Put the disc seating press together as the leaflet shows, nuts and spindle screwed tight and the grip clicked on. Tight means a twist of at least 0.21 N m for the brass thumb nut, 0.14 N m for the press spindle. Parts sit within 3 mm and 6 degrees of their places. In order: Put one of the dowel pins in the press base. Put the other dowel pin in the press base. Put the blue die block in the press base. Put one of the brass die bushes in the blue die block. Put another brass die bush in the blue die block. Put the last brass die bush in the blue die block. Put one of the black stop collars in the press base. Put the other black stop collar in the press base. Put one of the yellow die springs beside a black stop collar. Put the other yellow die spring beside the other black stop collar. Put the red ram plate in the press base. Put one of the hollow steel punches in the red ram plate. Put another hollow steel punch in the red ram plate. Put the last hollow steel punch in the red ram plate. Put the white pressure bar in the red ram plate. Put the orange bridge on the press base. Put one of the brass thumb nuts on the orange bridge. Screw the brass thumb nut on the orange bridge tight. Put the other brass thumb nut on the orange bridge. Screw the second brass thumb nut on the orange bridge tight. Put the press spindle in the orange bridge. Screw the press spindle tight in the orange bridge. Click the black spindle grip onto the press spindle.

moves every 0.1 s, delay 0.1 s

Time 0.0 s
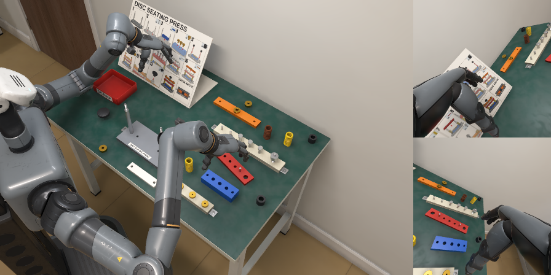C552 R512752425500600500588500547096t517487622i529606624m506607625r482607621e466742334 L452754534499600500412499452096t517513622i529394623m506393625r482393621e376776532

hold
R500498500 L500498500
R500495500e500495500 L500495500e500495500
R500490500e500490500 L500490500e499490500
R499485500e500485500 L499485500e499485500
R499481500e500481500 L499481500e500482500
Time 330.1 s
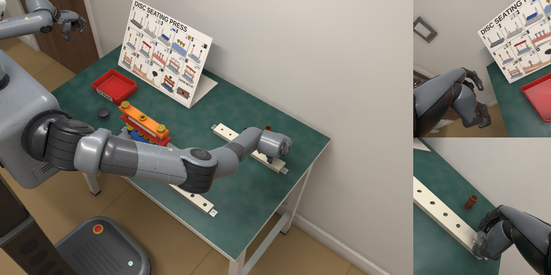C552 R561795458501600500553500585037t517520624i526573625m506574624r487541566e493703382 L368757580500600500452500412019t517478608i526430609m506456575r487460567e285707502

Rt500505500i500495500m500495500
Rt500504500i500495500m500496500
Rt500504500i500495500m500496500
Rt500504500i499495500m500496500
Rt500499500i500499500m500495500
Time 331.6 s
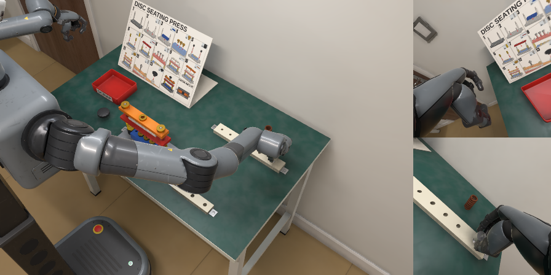C552 R561795458501600500553500585021t517528624i525564625m506565625r487541559e493703382 L368757580500600500452500412019t517478608i526430609m506456575r487460567e285707502

R500495500t502516495r500501498
R500489500
R500480500t502517495i499491497r500501499
R500473500r500501499
R500471500t502518495i499490497m500492497r500501499
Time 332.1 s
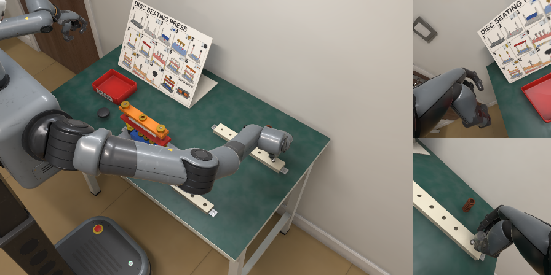C552 R561789459501600500553500585020t517528623i525564625m506565624r487542557e494700380 L368757580500600500452500412019t517478608i526430609m506456575r487460567e285707502

R499473500
R499480500
R500486500
R500493500
R500496500
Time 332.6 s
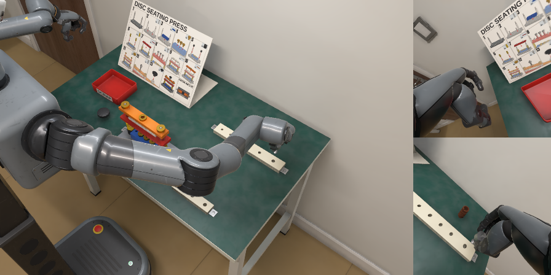C552 R561778458501600500553500585020t517528623i525564625m506565624r486543556e494694376 L368757580500600500452500412019t517478608i526430609m506456575r487460567e285707502

hold
hold
hold
B497500500
B488500500
B476500501
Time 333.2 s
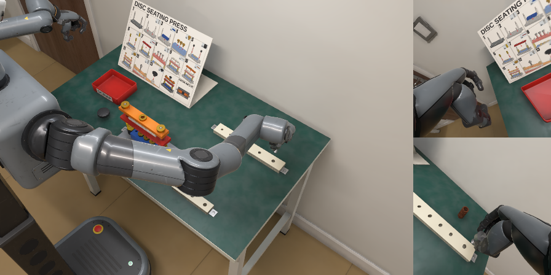C552 R560778458501600499553500585020t517528623i525564625m506565624r486543556e493694374 L368757579500600500452500412019t517478608i526430609m506456575r487460567e283707500

B464500501
B454500500
B446500500
B440500500
B437500500
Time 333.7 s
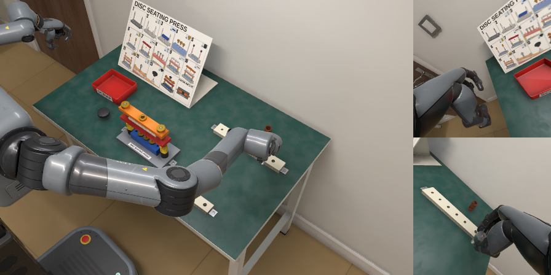C552 R544777441501600500553500585020t517528623i525564625m506565624r486543556e475694356 L351757562500600500452500412019t517478608i526430609m506456575r487460567e265707482

B436500500
B439500500
B444500501
B452500501
B462500501
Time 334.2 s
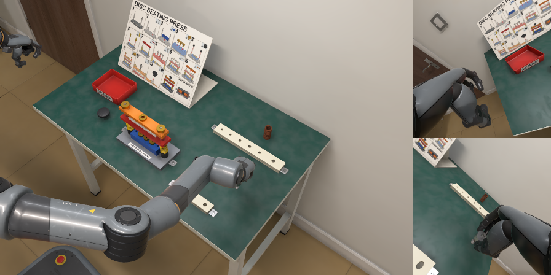C552 R523777419501600500553499585020t517528623i525564625m506565624r486543556e457694337 L330757540500600500452500412019t517478608i526430609m506456575r487460567e247707463

B473500500
B485500500
hold
hold
hold
